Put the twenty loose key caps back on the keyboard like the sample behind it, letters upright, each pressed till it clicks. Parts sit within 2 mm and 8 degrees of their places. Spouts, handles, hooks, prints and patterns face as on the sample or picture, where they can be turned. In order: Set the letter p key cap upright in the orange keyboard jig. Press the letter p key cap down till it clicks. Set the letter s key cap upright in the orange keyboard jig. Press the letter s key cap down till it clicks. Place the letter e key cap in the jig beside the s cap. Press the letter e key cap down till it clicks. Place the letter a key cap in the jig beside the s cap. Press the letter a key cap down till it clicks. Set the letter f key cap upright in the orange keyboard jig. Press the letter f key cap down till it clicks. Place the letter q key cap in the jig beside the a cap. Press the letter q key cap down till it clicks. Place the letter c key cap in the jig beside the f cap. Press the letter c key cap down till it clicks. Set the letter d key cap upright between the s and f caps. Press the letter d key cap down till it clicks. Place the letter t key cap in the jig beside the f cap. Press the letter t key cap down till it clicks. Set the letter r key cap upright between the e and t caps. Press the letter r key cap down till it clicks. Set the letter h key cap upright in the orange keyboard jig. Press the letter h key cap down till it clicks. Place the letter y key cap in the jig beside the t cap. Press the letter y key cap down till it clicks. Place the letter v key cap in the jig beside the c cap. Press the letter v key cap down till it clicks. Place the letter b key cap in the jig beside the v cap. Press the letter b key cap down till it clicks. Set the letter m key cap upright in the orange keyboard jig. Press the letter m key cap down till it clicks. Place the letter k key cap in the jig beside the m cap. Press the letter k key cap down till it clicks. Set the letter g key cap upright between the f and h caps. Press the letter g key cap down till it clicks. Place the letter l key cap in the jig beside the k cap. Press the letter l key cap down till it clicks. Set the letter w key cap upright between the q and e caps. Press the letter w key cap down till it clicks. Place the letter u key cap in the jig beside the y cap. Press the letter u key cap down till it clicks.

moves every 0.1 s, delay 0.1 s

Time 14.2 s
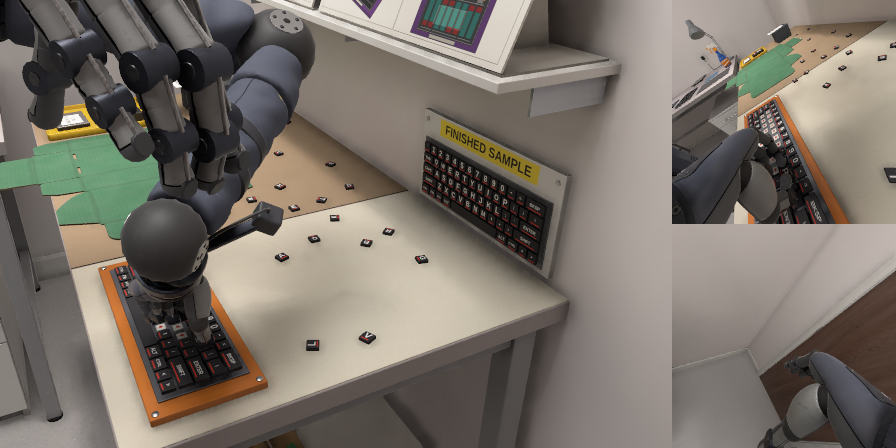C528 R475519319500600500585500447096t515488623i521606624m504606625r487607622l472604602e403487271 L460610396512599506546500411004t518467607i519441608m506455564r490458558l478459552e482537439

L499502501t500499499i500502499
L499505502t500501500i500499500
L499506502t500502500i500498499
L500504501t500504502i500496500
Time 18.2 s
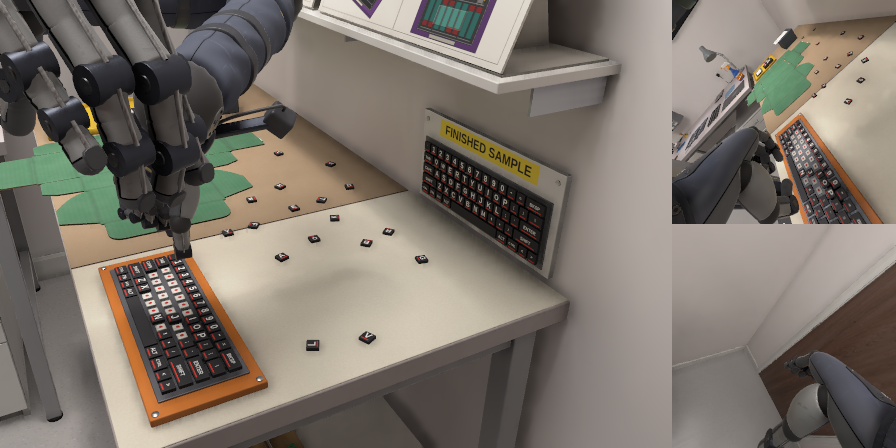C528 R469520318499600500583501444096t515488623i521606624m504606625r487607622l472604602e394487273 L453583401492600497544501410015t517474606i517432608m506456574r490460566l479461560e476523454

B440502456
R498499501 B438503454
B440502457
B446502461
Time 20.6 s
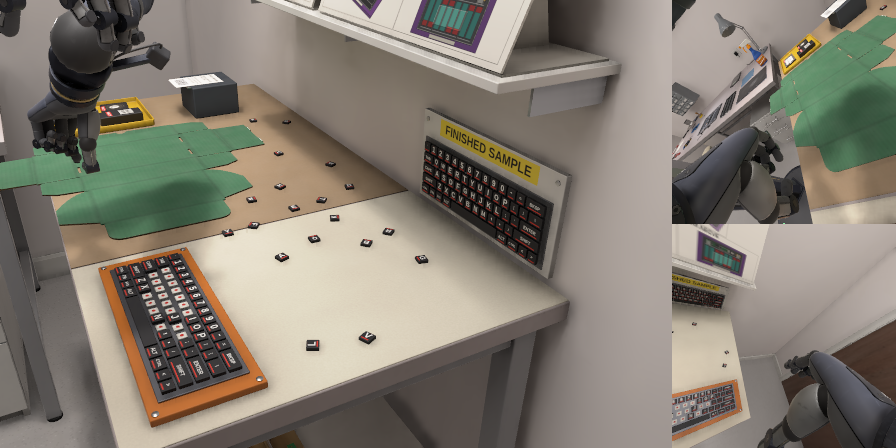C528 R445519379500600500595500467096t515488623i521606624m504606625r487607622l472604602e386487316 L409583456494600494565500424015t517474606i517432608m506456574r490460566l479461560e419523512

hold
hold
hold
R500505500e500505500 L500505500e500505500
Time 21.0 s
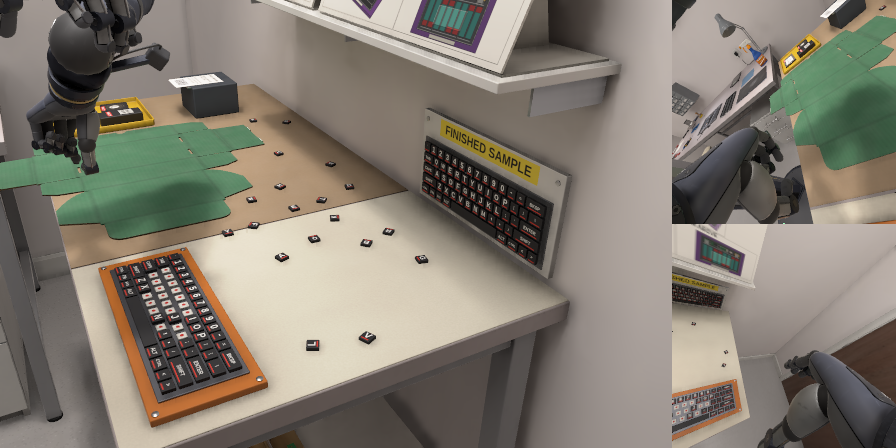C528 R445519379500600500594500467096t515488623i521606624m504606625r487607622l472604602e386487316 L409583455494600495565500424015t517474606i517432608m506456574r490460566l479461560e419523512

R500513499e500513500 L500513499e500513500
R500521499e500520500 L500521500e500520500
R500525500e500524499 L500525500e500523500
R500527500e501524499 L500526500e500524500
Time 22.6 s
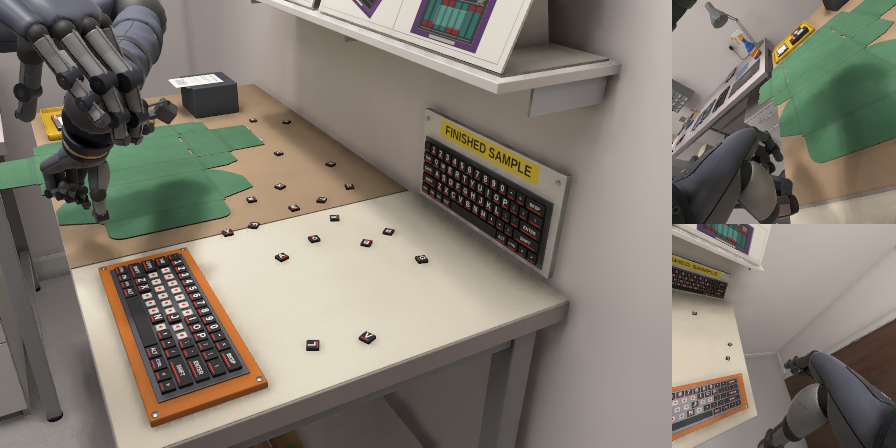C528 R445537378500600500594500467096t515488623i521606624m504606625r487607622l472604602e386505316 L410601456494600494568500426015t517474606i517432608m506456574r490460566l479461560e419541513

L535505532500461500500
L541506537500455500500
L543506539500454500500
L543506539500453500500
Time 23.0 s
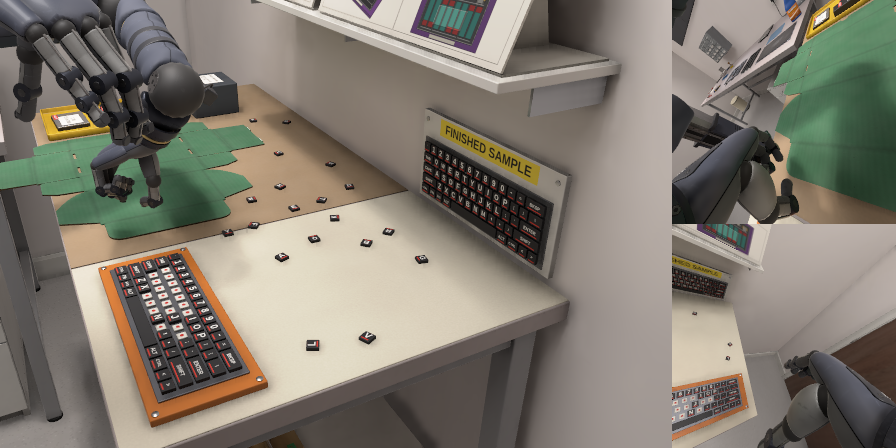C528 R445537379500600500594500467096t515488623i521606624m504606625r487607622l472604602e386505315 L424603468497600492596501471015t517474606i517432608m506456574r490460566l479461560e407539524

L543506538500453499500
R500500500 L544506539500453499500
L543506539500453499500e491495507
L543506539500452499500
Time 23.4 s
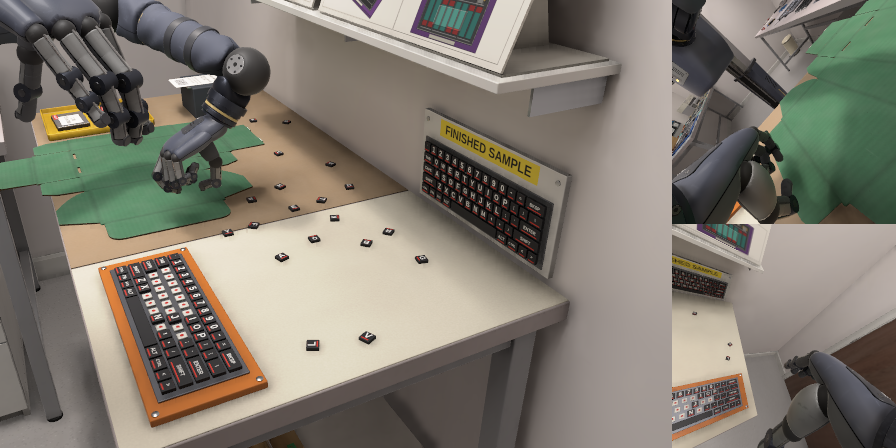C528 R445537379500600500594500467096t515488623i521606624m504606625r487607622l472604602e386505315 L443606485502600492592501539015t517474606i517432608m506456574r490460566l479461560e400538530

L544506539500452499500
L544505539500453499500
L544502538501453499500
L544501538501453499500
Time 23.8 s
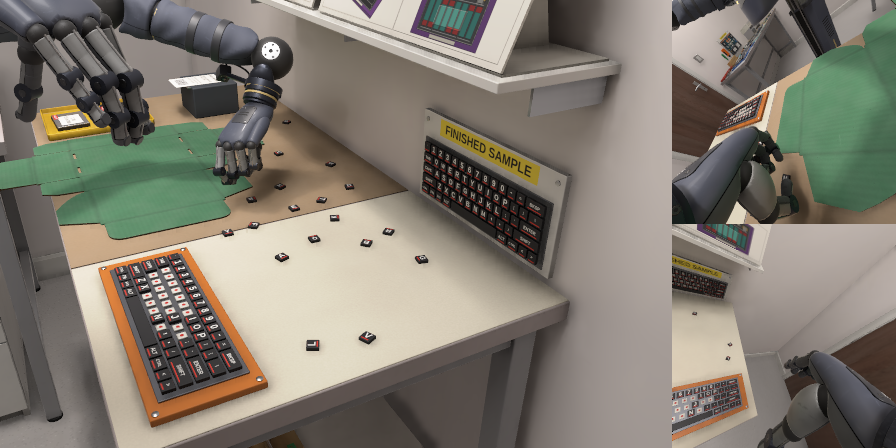C528 R445537379500600500594500467096t515488623i521606624m504606625r487607622l472604602e386505316 L461608502508600495545501589015t517474606i517432608m506456574r490460566l479461560e398538531

L544500538501453499500
L544501538501452499500
L544503538501452499500
L543507536501454499500e511503492
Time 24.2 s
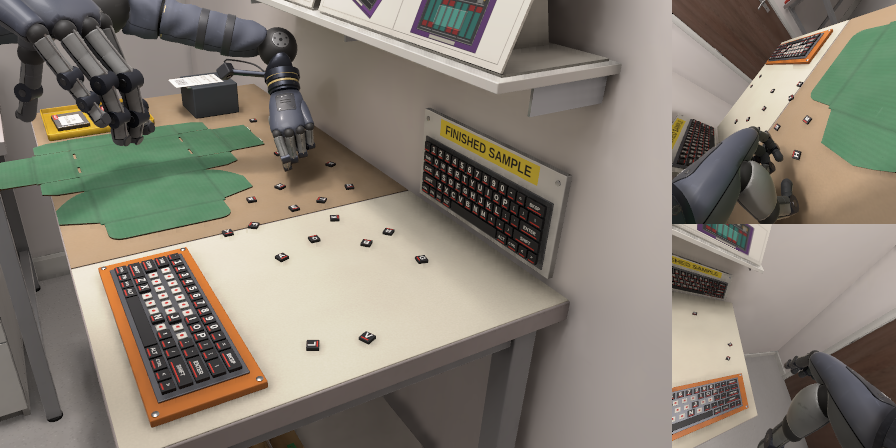C528 R445537379500600500594500467096t515488623i521606624m504606625r487607622l472604602e386505316 L480609520509600502477500597015t517474606i517432608m506456574r490460566l479461560e400539530

L540511533501457499500e515504489
L532511525501467499500
L521510516501478499500
L511506507501489499500
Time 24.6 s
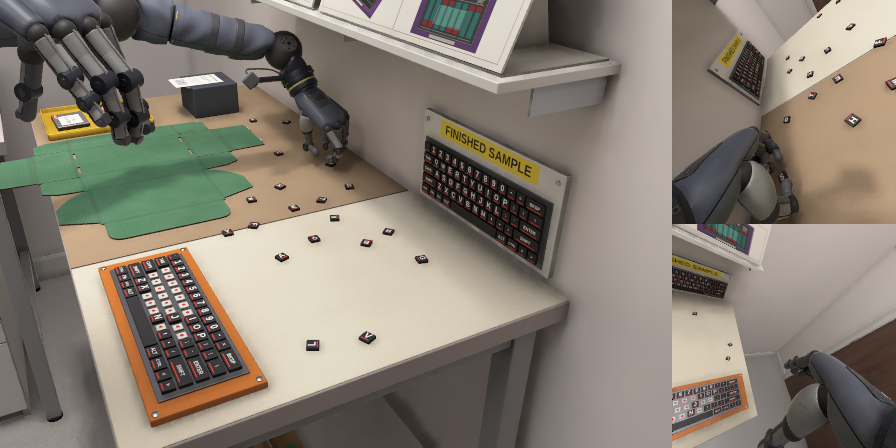C528 R445537379500600500594500467096t515488623i521606624m504606625r487607622l472604602e386505316 L494612534506600507428500570015t517474606i517432608m506456574r490460566l479461560e405542525

L504502501
hold
hold
hold
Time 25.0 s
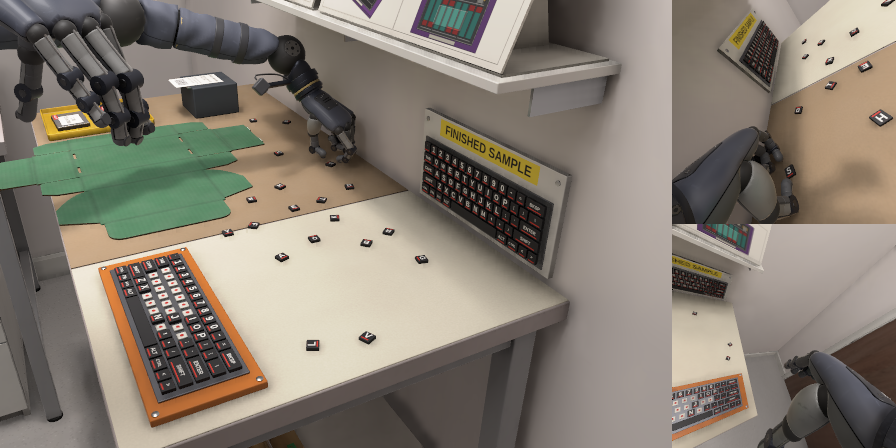C528 R445537379500600500594500467096t515488623i521606624m504606625r487607622l472604602e386505316 L498614537506599508419500559015t517474606i517432608m506456574r490460566l479461560e407543524

hold
L499505498500502500500t501495500i501505500
L499509497500504499500
L499509498
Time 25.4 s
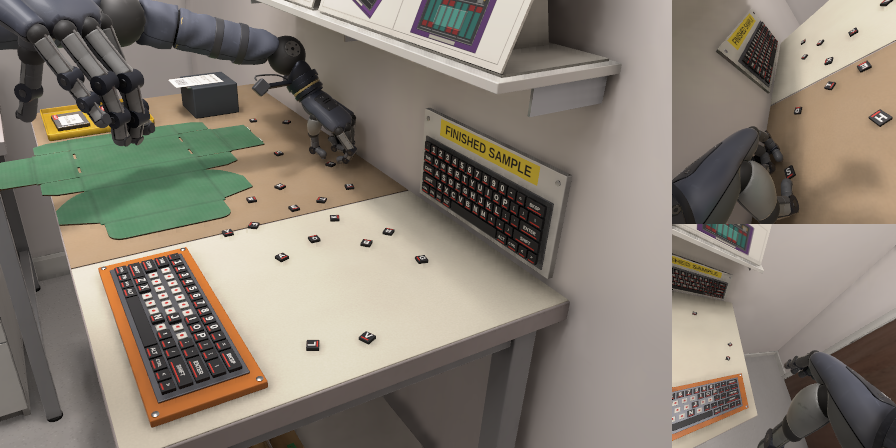C528 R445537379500600500594500467096t515488623i521606624m504606625r487607622l472604602e386505316 L498614537506599509419500559015t517474606i517432608m506456574r490460566l479461560e407543524

L500505499500501500500t500498500i500505500
L500502500i500505500
Lt500499500
Lt500497500i501504501
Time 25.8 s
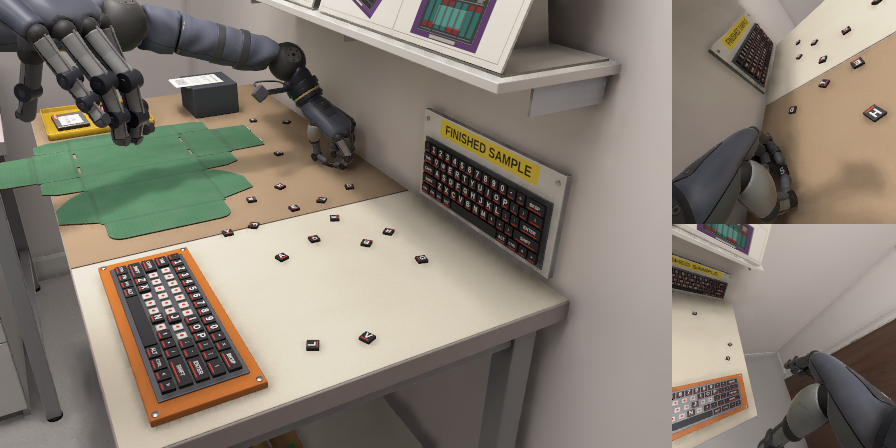C528 R445537379500600500594500467096t515488623i521606624m504606625r487607622l472604602e386505316 L498617536507599508421500562006t518469607i518439607m506456574r490460566l479461560e408545523

Lt500499500i500500501
Lt500499499i500502499m500500499r500500499l500500499
Lt500498498i500503498m500500497r500500497l500500497
L499497500
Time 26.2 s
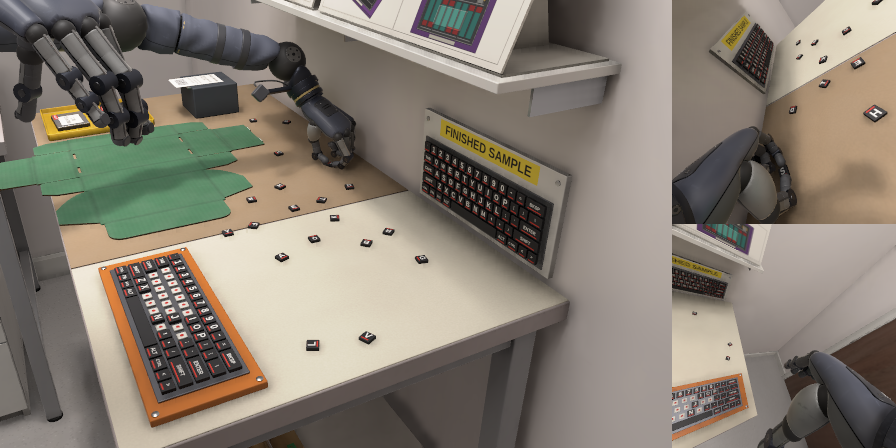C528 R445537379500600500594500467096t515488623i521606624m504606625r487607622l472604602e386505316 L498616536507599508421500561004t517468607i518441608m506456574r490460566l479461559e408545523

L499491499t501496499i501504499m500500497r500500497
L495481491500497500500m500500497r500500497l501499498
L489475480500494500500t500497498m500500497l501499498
L482477469500491500500m500500497r500500497l501499498
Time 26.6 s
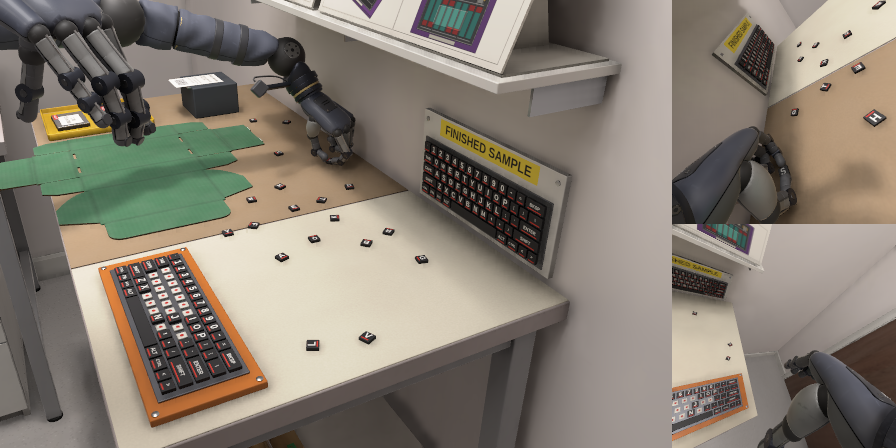C528 R445537379500600500594500467096t515488623i521606624m504606625r487607622l472604602e386505316 L498613535506599508420500560004t518468607i519441608m506456570r490460562l478460556e405542526

L478484460500488500500m500500497r500500497l500500498
L476491454499487500500
L474496451499486500500m500500497r500499498l500499498
L473499449499485501500
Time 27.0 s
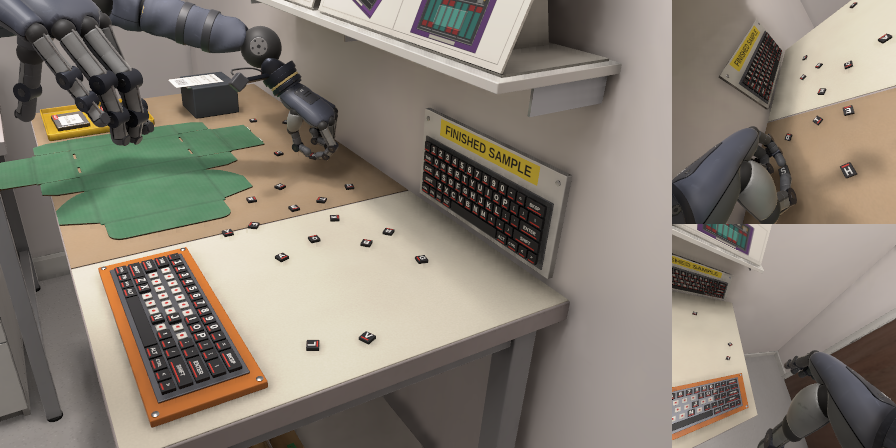C528 R445537379500600500594500467096t515488623i521606624m504606625r487607622l472604602e386505316 L490606522505599510413500549004t518467607i519441608m506456567r490460559l479460554e391535535

L473499448500485501500
L472500447500484500500m500499499r500498499
L471500445500483500500
L470500442499482500500
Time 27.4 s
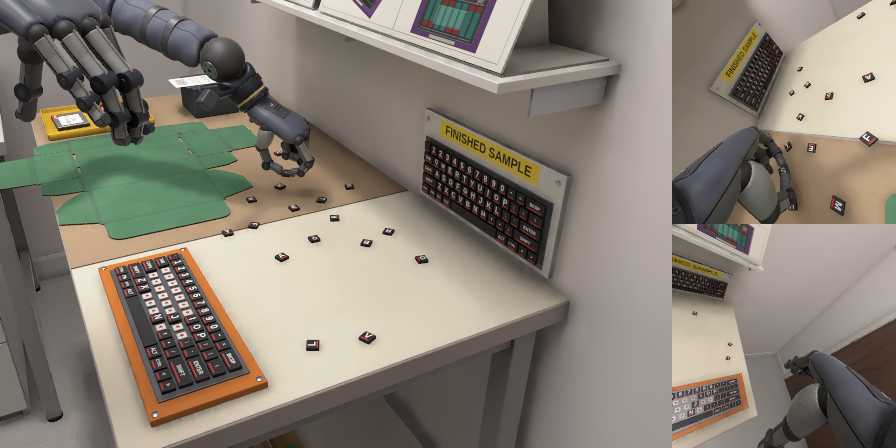C528 R445537379500600500594500467096t515488623i521606624m504606625r487607622l472604602e386505316 L479605500503599510404500530003t518467606i519441608m506456565r490459558l478459552e386534537

L469500440499482500500
L469500440500482500500e535505483
L468500440500482500500e544504474
L469499441500481500500e550508465
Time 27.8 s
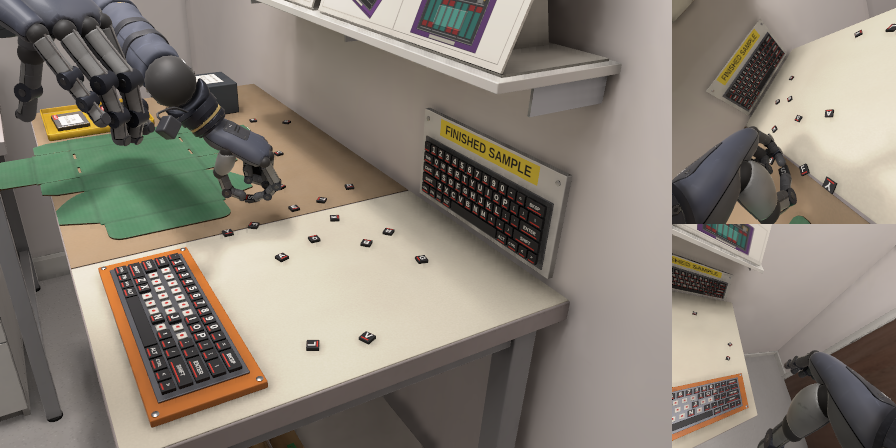C528 R445537379500600500594500467096t515488623i521606624m504606625r487607622l472604602e386505316 L464606473500599510400500501004t518467606i519441608m506455564r490457557l479458552e395536533

L468501441500481501500e554512455
L468503440500482501500e555514445
L469506442500482501500e551517436
L470510445500483501500e542522432
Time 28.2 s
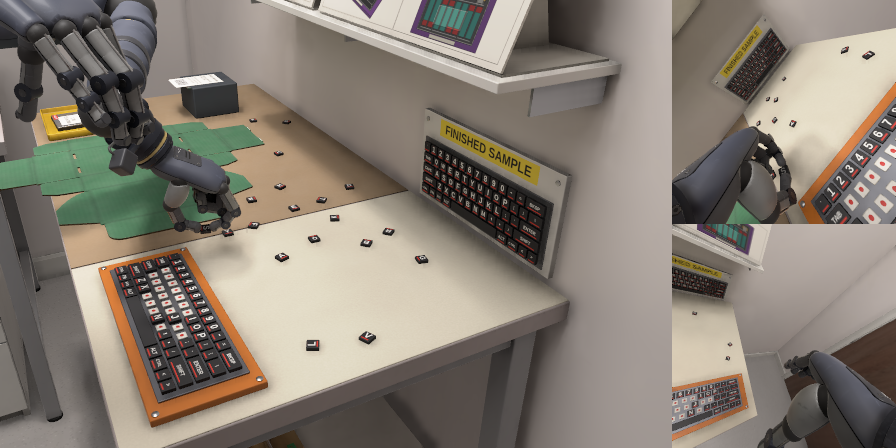C528 R445537379500600500594500467096t515488623i521606624m504606625r487607622l472604602e386505316 L451606447498600510403501475004t518467606i519441608m506455564r490457557l479458552e417540515

L476510455500486500500e531514441
L482509469500490500500e520505455
L491505484e510500475
L497502495500498501500t500498499
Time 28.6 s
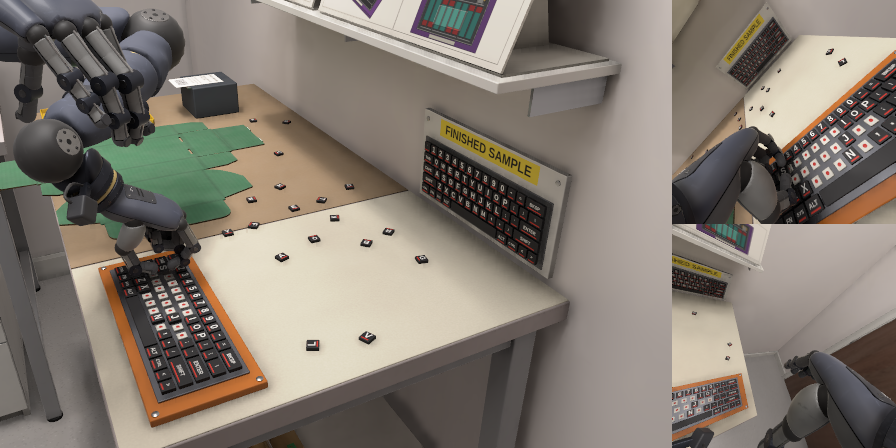C528 R445537378500600500594500467096t515488623i521606624m504606625r487607622l472604602e386505316 L441609429496600509410501457004t518467606i519441608m506455564r490457557l479458552e431546490

Lt500499500i500503498m500501501r500500501
Lm500501502r500501502l500501501
hold
L499501500t500499499i500501500m500499500r499500500
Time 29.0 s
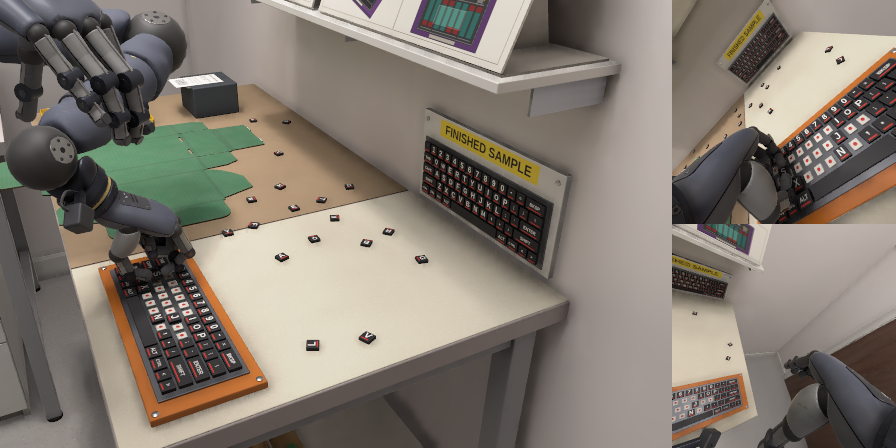C528 R445537379500600500594500467096t515488623i521606624m504606625r487607622l472604602e386505316 L440610427495599509411500454004t518468607i518441608m506456565r490458558l479458552e432546488

L499504500t500500499i500499501m500499499r500499499l500499499e501497498
L499505500t500502500i500498501e502494496
L500504500t500504500i500496500m500500499e502493497
Lt499507500i499491499m500501502r500501501l500500501e501496497
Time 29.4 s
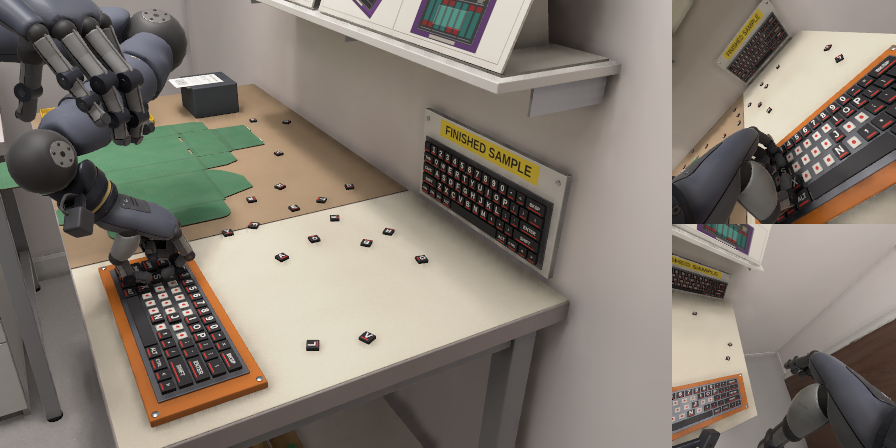C528 R445537379500600500594500467096t515488623i521606624m504606625r487607622l472604602e386505316 L439611427495599509411500454005t518468607i518441608m506455565r490458558l478459552e432545488

Lt499506501m500501505r500502503l501502503
L499498500t499505501i499495500m500500506r500501503l500501503
L500494500500501500500t500503500m500500506l501502504e501492499
L505494503501501498500t500501499m500500505r500500502e502485499
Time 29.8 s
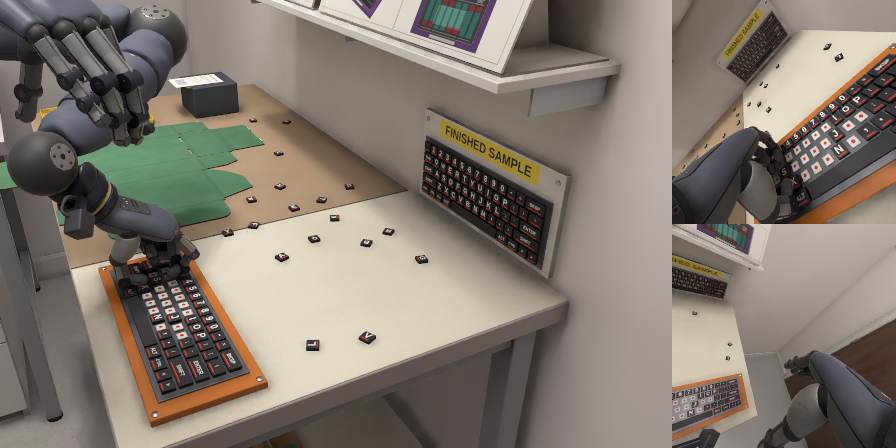C528 R445537379500600500594500467096t515488623i521606624m504606625r487607622l472604602e386505316 L439612427495599509411500454014t517474607i517433607m506456568r490459560l478460554e433544487

L510496506501500495500t500499499l501501503e501487501
L511499507501500495500r500500502l500500502e499495503
L509501506501500496500r500500502l500500502e499499503
L505504504
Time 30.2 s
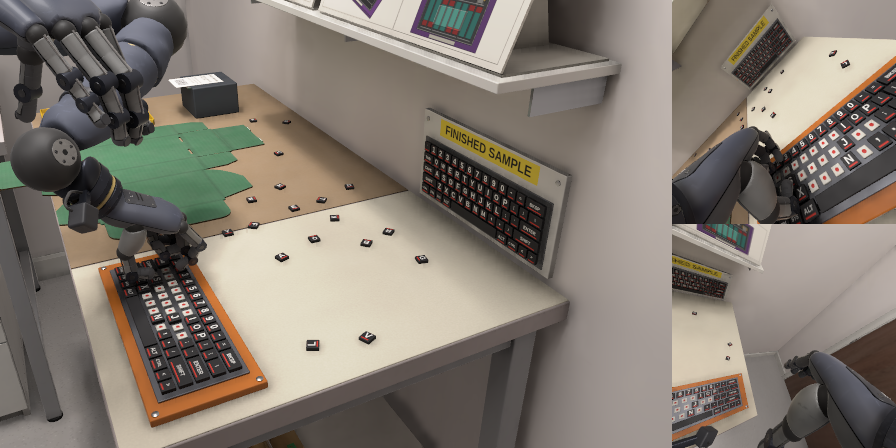C528 R445537379500600500594500467096t515488623i521606624m504606625r487607622l472604602e386505316 L443610429500599510411505455016t517475606i517432608m506456574r490459563l479461558e433539488

L501507501500500499500r499500502
L500509500
L499511500
L500510501t501501502r500501501
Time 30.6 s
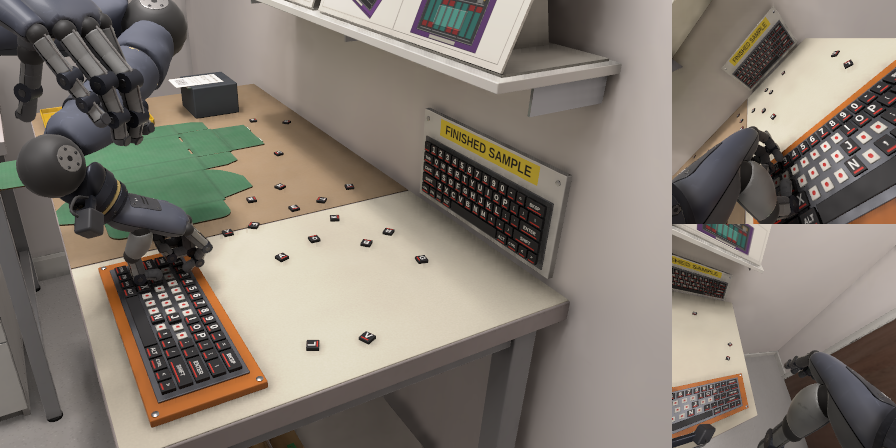C528 R445537379500600500594500467096t515488623i521606624m504606625r487607622l472604602e386505316 L444612430502599511411507455014t516474605i517432608m506456574r490459565l479461559e433540488

L500510501
hold
Lt502502503
L500509501
L500505501t502502504
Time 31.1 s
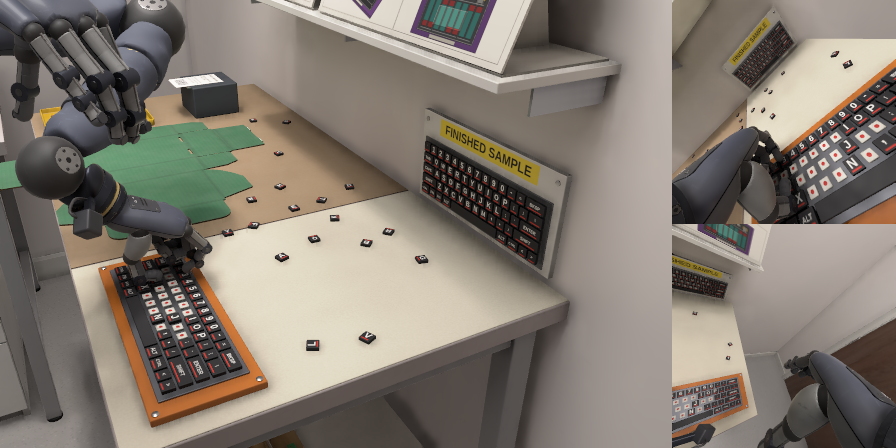C528 R444537379500600500594500467096t515488623i521606624m504606625r487607622l472604602e386505316 L444612429503599510411507455014t516473604i517432607m506456574r490460566l479461559e433541488

L500501501t503503504
L500494501t503503504
L501487501
L504485506498500502500t500501501
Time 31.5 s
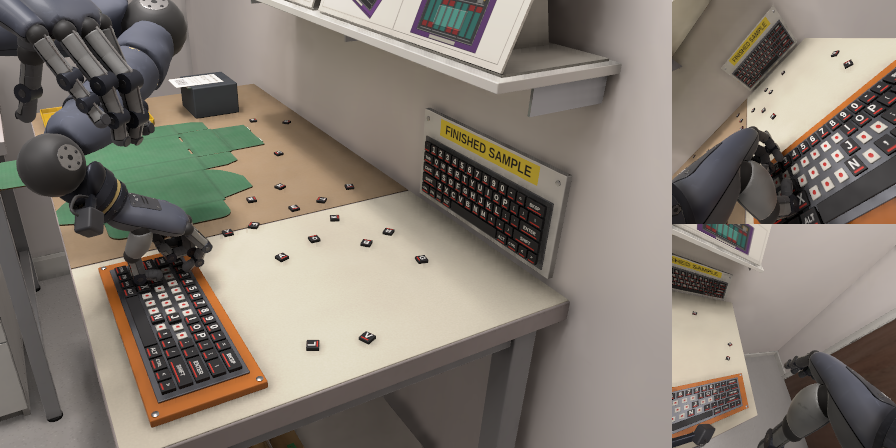C528 R445537379500600500594500467096t515488623i521606624m504606625r487607622l472604602e386505316 L444611430502599510411506455015t518475607i517432608m506456574r490460566l479461559e432540489

L509487515496499505500t499499499e490487526
L518491528495499504500t498499498e482488540
L526494539495499500500t499499498e475490548
L530497546495499498500e469493550
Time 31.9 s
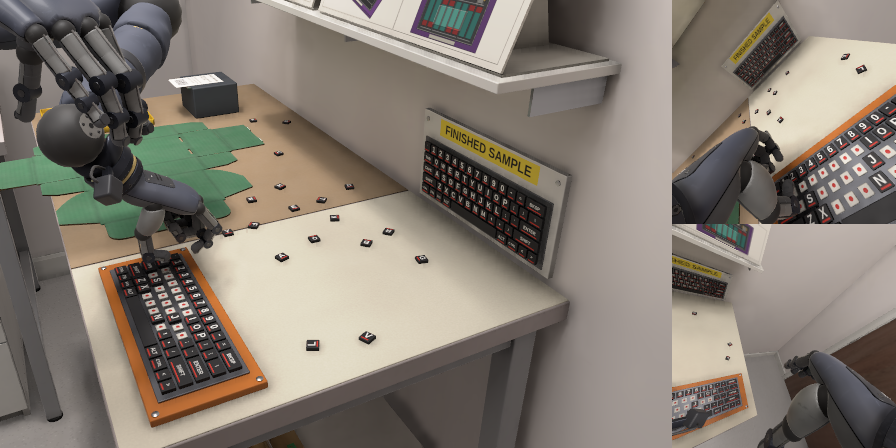C528 R445537378500600500594500467096t515488623i521606624m504606625r487607622l472604602e386505315 L447606434498600507411501454016t518475608i517432608m506456574r490460566l479461559e428536499

L531499549495500497500e465496547
L532499550495500497500
L532500549495499497500
L532501549496499497500
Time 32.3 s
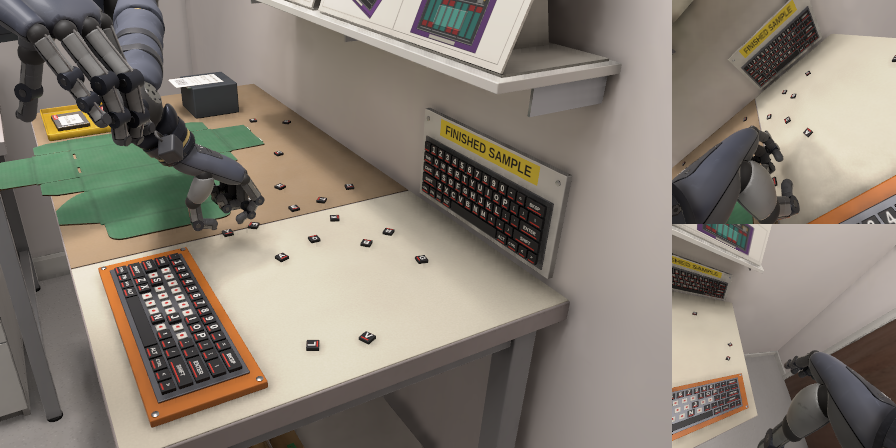C528 R445537379500600500594500467096t515488623i521606624m504606625r487607622l472604602e386505316 L461605456500600498411500453015t517475606i517432608m506456574r490460566l479461559e414534519

L532504549496499497500
L531510548495499497500
L530516546495499497500
L524517537497499498500
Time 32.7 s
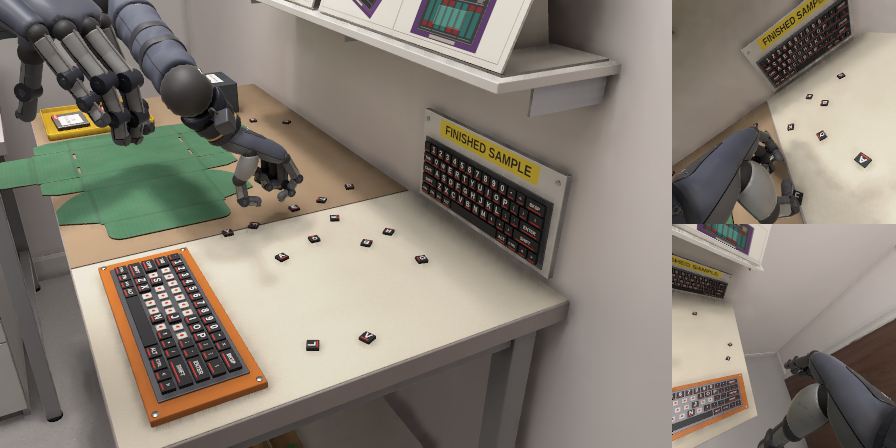C528 R445537379500600500594500467096t515488623i521606624m504606625r487607622l472604602e386505316 L475607476504600492412500452015t517475606i517432608m506456574r490460566l479461559e402535529

L516515525498499498500
L508510512
L503504504
hold
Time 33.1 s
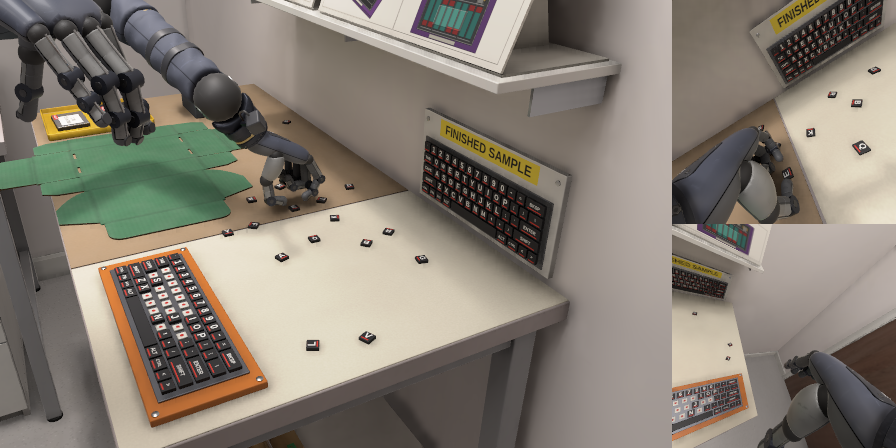C528 R445537379500600500594500467096t515488623i521606624m504606625r487607622l472604602e386505316 L482613488506599488413500451015t517475606i517432608m506456574r490460566l479461559e399536530

hold
hold
hold
L499506499499499500500t500495500i500505500
L498510499
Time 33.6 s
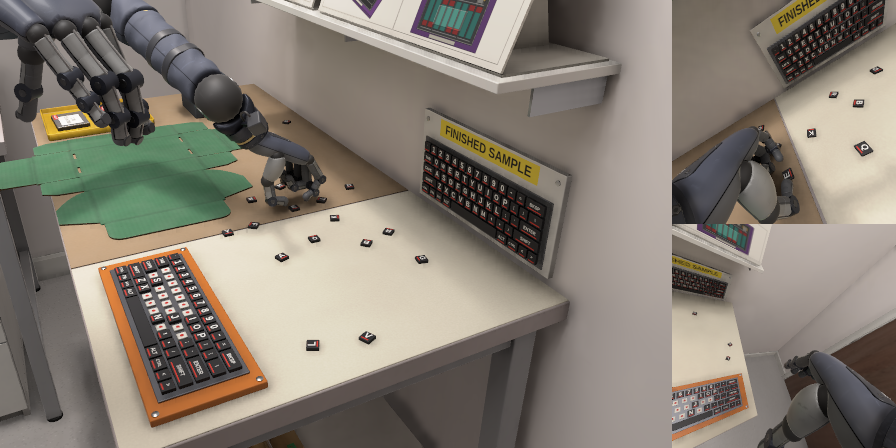C528 R445537379500600500594500467096t515488623i521606624m504606625r487607622l472604602e386505316 L483613488507599488413500451015t517475606i517432608m506456574r490460566l479461559e399536530

L498510500i501505500
L499506500t500498500i501505500
L500502500t500499500i501505500
Lt500498500i500505500
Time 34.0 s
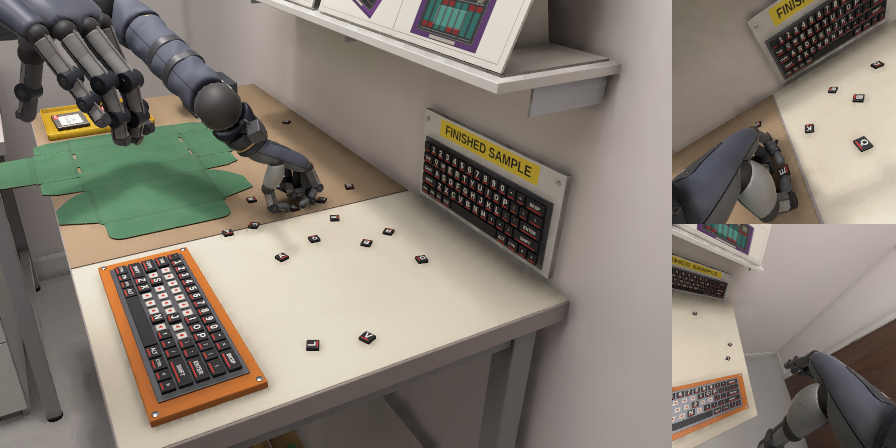C528 R445537379500600500594500467096t515488623i521606624m504606625r487607622l472604602e386505316 L482617488507599487413500450008t517470606i518438608m506456574r490460566l479461559e400537530

Lt500497500i500505500
Lt500499500i500501500
L500497500t500499499i500502499r500500499
L499491499t501497498i501503498m500500497r500500497l501500497
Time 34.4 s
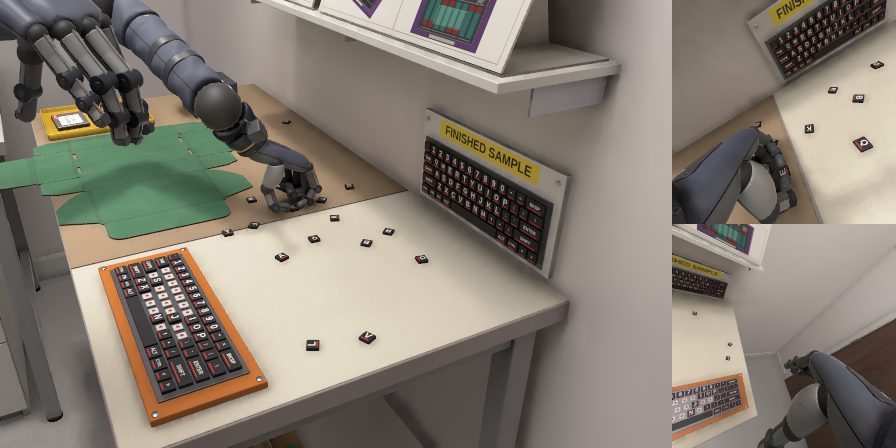C528 R445537379500600500594500467096t515488623i521606624m504606625r487607622l472604602e386505316 L482617488507599487413500450004t517468607i518442608m506456574r490460566l479461559e400537530

L495481492500506500500
L489474482500513500500t500496499i501505498m500500497r500500497
L481476469500523500500m500500497r500500497l501500498
L475482457500532500500m500500497l500500498
